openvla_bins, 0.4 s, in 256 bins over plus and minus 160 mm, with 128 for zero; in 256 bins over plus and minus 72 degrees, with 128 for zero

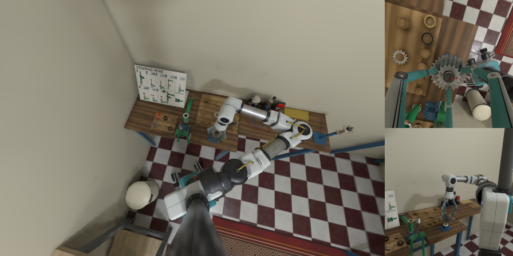R 178 35 938, 0 36 93, -47 83 -32, 69, tips 0 -41 199, 35 20 199, -35 20 199. Base. Camera 1782, 0 -36 -93

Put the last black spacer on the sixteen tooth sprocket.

148 107 115 128 127 125 72 128 136 127 119 123 127 137 123 127 128 128 128
